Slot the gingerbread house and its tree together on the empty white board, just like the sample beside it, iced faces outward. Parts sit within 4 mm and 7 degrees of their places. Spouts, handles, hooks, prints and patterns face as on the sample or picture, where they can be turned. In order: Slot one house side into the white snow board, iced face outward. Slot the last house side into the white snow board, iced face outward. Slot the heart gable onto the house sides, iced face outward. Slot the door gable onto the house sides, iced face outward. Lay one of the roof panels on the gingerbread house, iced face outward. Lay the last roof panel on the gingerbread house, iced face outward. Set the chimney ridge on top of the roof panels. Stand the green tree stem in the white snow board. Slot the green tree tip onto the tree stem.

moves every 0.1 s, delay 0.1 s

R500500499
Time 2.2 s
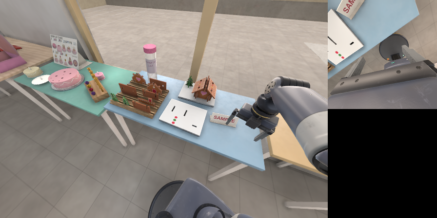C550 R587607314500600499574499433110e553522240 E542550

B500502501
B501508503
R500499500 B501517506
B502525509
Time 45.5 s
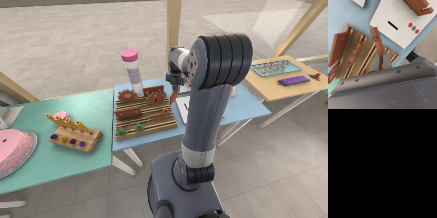C553 R523620380505600498593495464007e527526305 E486553

R524499501501481502500
R524502501501481501500
R524507502500480501500
R523517502500481501500
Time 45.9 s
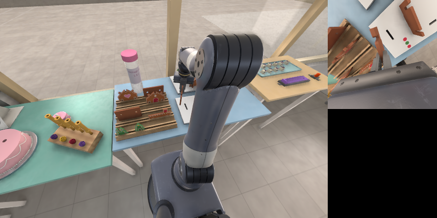C553 R533621381502600500600498493007e531526305 E486553

R523526502500481501500
R520532501500484501500
R516534501500488501500
R509529500500492500500
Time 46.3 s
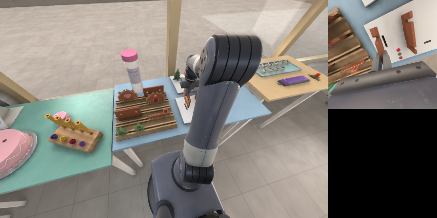C553 R542634382500600500599500517007e534529312 E486553

R504520500
R501510499500499500500
R500503499
R500500499
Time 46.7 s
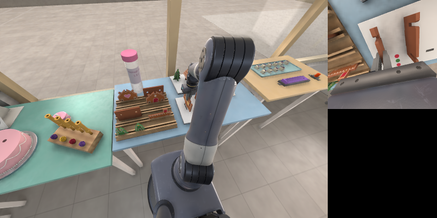C553 R543640382501600500598500520007e535531315 E486553

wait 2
R500500500
R500502500
R500504499
R500505499501500500500
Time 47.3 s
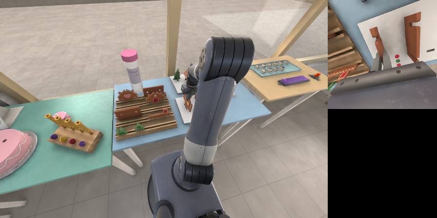C553 R542641382501600499598500520007e535531315 E486553

R500505499
R500505499
R500505500
R500505500
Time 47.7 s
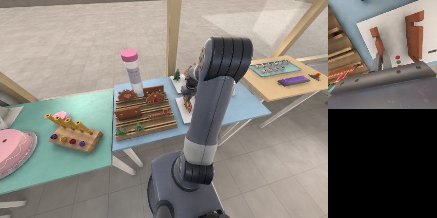C553 R542644382501600500598499520007e535532316 E486553

R500505499
R500505499
R500505499
R500504500
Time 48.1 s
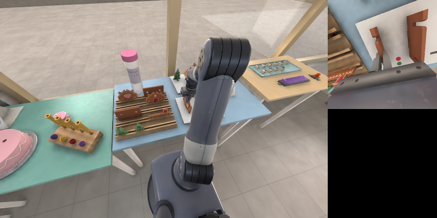C553 R542646382501600500598499520007e535532318 E486553

R501503500500500500520
hold
hold
hold
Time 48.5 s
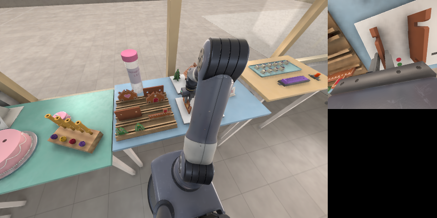C553 R542647382501600500598499520025e535533318 E486553

hold
hold
hold
hold
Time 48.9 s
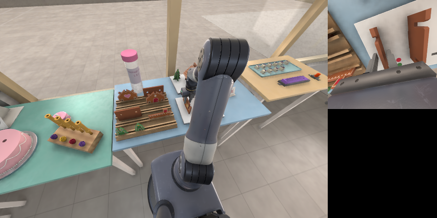C553 R542647382501600500598499520027e535533318 E486553

hold
hold
hold
R500500499
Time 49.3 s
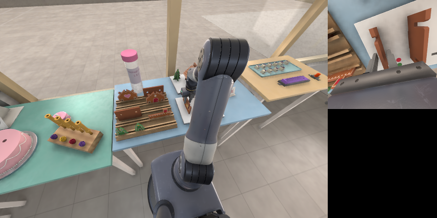C553 R542647382501600500598499520027e535533318 E486553

hold
hold
hold
hold
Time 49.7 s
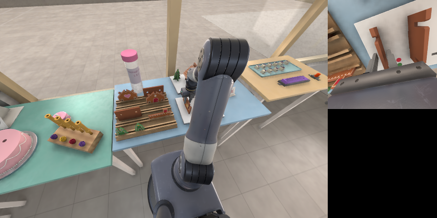C553 R542647382501600500598499520027e535533318 E486553

hold
hold
hold
hold
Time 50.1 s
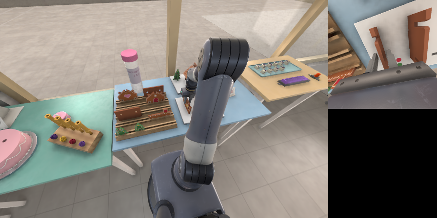C553 R542647382501600500598499520027e535533318 E486553

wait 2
R500493500500500500511
R500485499
R499473499500499500500
R496463497500498500500
R485459494500494500500
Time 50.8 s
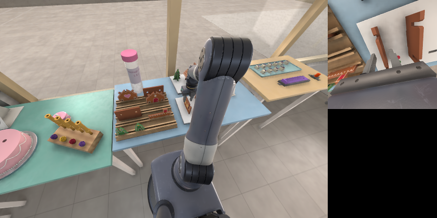C553 R542639382501600500598499521038e534529312 E486553

R473462490500490500500
R463475488500485500500
R455488487500482501500
R452496488500481501500
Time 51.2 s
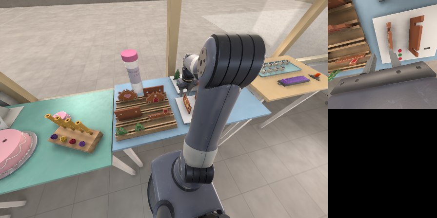C553 R526625377500600501591499541038e529525303 E486553

R452499490500480500500
R453500492500480500500
R453500495499481500500
R453500497499481501500
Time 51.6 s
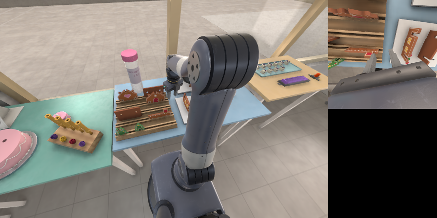C553 R508625374501600501577499563038e523525302 E486553

R454500499500481501500
R454499502500481501500
R453500504500480500500
R455500506500480500500
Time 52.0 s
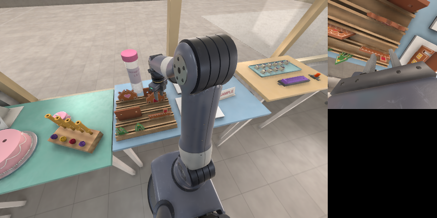C553 R485625375501600500553499585038e516528306 E486553

R455500508500481501500
R455499511500481501500
R455499513500480501500
R456499516500481501500
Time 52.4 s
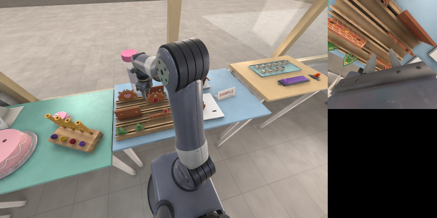C553 R468625379501600500530500596038e506533313 E486553

R456500518501481500500
R457500520501481500500
R457499522500480501500
R459499524500481501500
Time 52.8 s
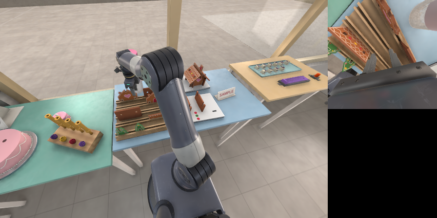C553 R446625388500600500497500600038e495544322 E486553

R462500523500483500500
R472499518501487500500
R483499512501492501500
R493498506501496501500
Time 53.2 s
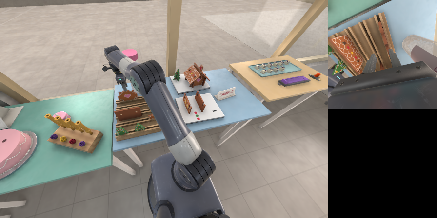C553 R434626396501600500478500598038e486556330 E486553

hold
hold
hold
hold
R500502502499500500484
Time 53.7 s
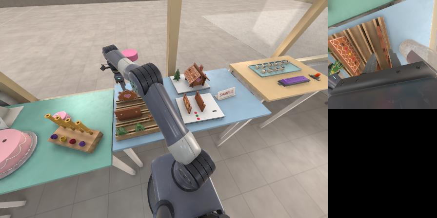C553 R433626397500600501476499597038e485557330 E486553

R499506503
R500514502
R501519500
R502525500
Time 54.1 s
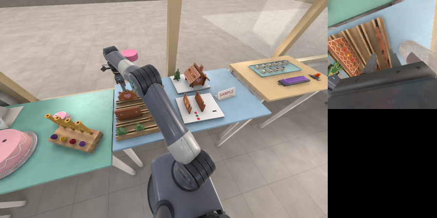C553 R432631398501600500476500597038e484560332 E486553

R502527500
R501526499
R501524499
R501516499
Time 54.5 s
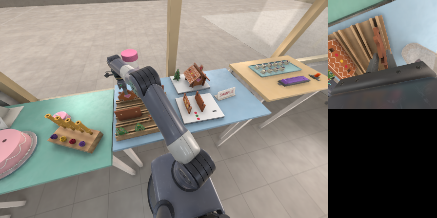C553 R432642398501600500476500597022e483563333 E486553

R501508499
R501502499
hold
hold
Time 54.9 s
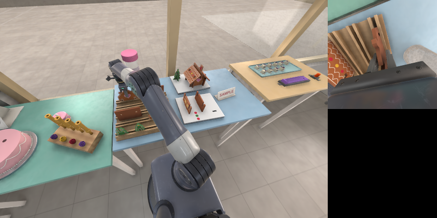C553 R432646398501600500476500597022e483563334 E486553

R501499499500499500484
hold
hold
R502498500
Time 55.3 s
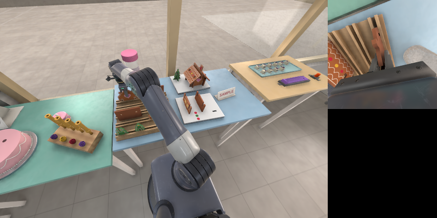C553 R432646398501600500475501597008e482563334 E486553

hold
hold
R501499499500500501497
hold
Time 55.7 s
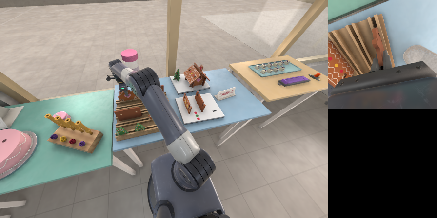C553 R432646398500600500475500597008e483563334 E486553

hold
hold
hold
R501492499
R501484499
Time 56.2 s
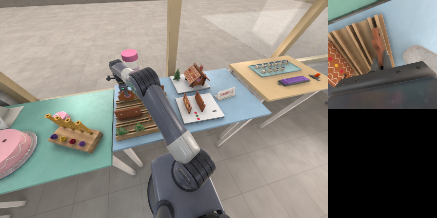C553 R432644398500600500475500597008e483563334 E486553

R502472498500501500500
R504462498500502500500
R509455495500506500500
R516454492500511500500
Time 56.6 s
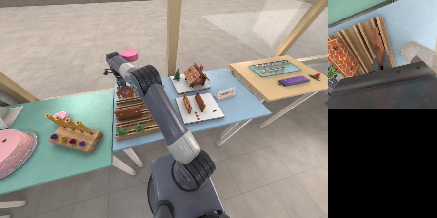C553 R435628396500600500482500598008e485558331 E486553

R525452488500517500500
R532454485500523500500
R539459484500529500500
R544467483500532500500
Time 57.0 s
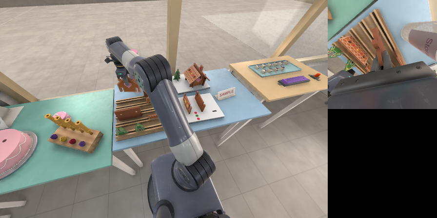C553 R449609391500600500519500598008e496543323 E486553

R546480484500534500500
R546491485499534500500
R547498487499535499500
R546499489500535499500
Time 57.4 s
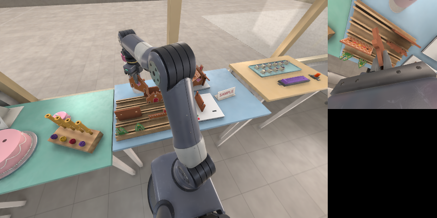C553 R468606385500600500565500576008e508533313 E486553

R546499491500534500500
R546499493500534500500
R547499495499535500500
R546499497499535500500
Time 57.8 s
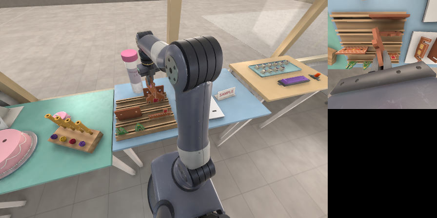C553 R486606383500600500592500539008e517528306 E486553

R546499499500535499500
R547499500500535499500
R546500502500534500500
R546500504500534500500
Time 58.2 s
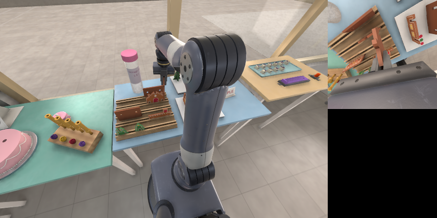C553 R508606383500600500598500482008e524526303 E486553

R546499506500535499500
R547499508500535499500
R546499510500534500500
R546499512500534500500
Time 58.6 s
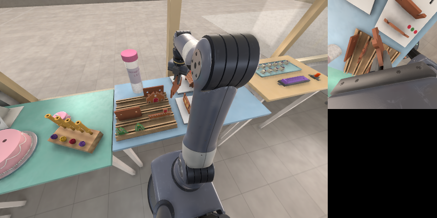C553 R525606386500600500580500440008e529526304 E486553

R545500513499534499500
R544500515499533499500
R540503515500530500500
R535508513501526500500
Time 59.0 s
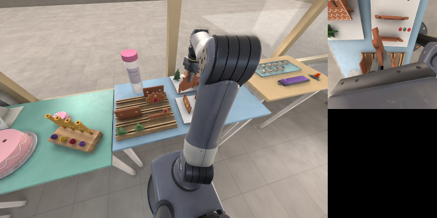C553 R544606393500600499542499409008e535529311 E486553

R526518510500520499500
R518526508500514499500
R510528505500507500500
R504525501500503500500
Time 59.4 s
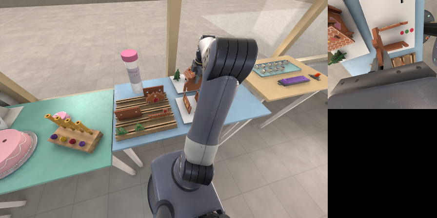C553 R553618396499600498520499402008e538532317 E486553

R501515500
R500506499
R500501499
hold
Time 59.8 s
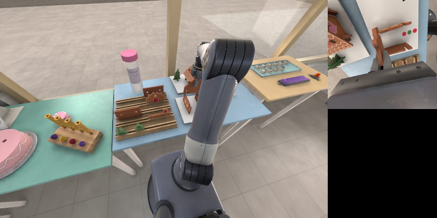C553 R553621396500600499520499402008e538533319 E486553

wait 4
R499499499
hold
hold
hold
R501501499501500500500
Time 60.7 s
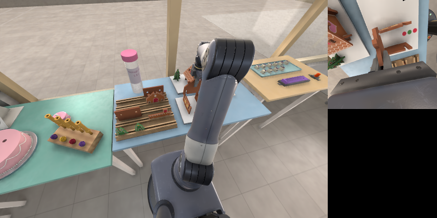C553 R552621396500600499520499402008e538533319 E486553

R501503500
R501504500501500499500
R500505499501500499500
R500505499
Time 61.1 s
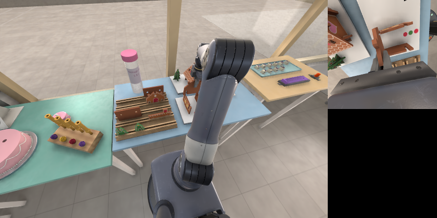C553 R553623396501600500520500402008e538533318 E486553

R500504499
R500505499
R500505499
R500505500
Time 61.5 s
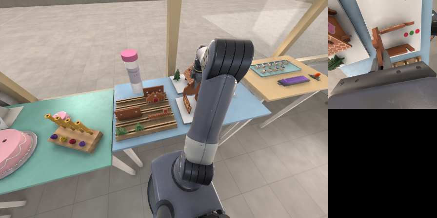C553 R553625396501600500520500402008e538533319 E486553

R500505500
R500505499
R500505499
R500506499
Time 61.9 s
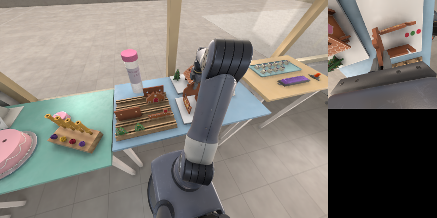C553 R553627397501600500520500402008e538534320 E486553

R500506499
R500505499
R501505500
R501506500
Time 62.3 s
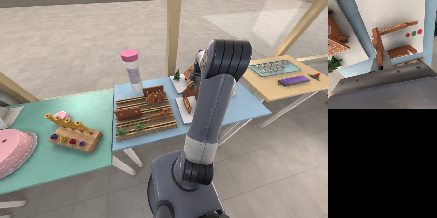C553 R553630397501600500520500402008e539534321 E486553

R500506499
R500506499
R500506499
R500506499
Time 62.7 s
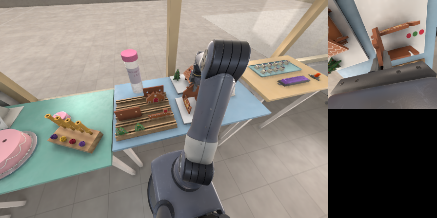C553 R553633397501600500520500402008e539535322 E486553

R500505499
R500505500
R500505500
R500506499
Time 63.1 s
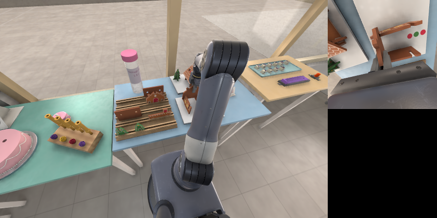C553 R552635397501600500520500402008e539536323 E486553

R501506499
R500505499
R500505499
R500506499
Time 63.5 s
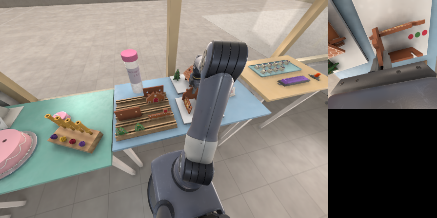C553 R553638396501600500520500402008e539536324 E486553

R500506499
R500506499
R500505499
R500505500
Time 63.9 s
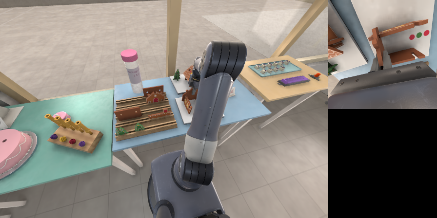C553 R553640396501600500520500402008e539537325 E486553

R500506500
R500507499
R500506499
R500506499
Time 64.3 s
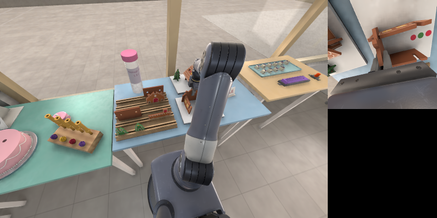C553 R552643396500600500520500402008e539538326 E486553

R501505500
hold
hold
R500500500500500500500
hold
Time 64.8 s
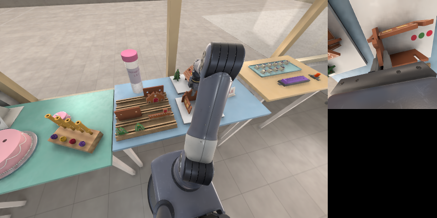C553 R553643397500600500520500402008e540538326 E486553

hold
hold
R500499499
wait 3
R500499500500500500519
hold
hold
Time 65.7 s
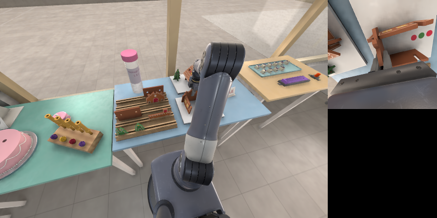C553 R552643397500600500520500402013e540538326 E486553

R500500499
R500500499500500500512
R501496499
R501490499501500499500
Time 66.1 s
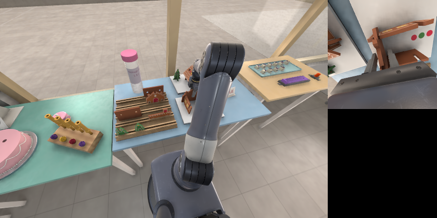C553 R552642396500600500520500402038e540538326 E486553

R501477499
R500466499
R498459499
R495460499
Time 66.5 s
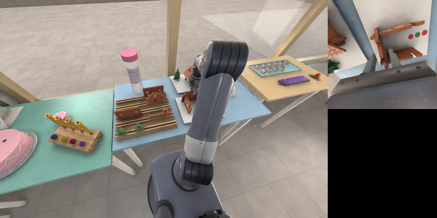C553 R552630397501600501520501402038e538534320 E486553

R486471498
R476485498
R463495497
R452499497499499501500
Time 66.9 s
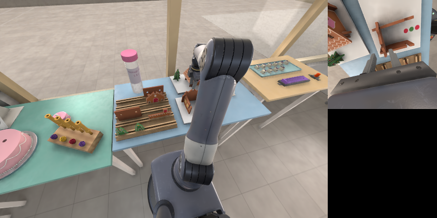C553 R542621396501600501520501402038e534532317 E486553

R446500497
R445500497500499500500
R444499496
R443499496500499501500
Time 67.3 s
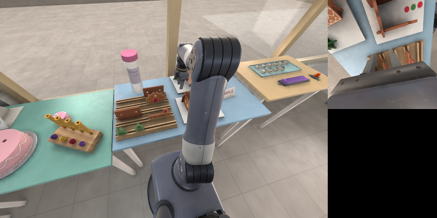C553 R518621395501600500522500402038e526531316 E486553

R444500496500498501500
R445500497
R448500497
R455500497500499501500
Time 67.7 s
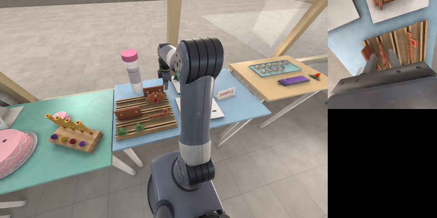C553 R497622394501600500523500403038e517533317 E486553

R469504497
R483508498
R493508499
R498506500
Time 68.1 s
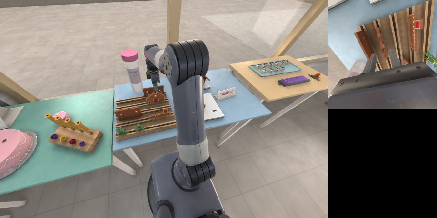C553 R485624393501600500524500403038e513535319 E486553

R501503500
hold
hold
hold
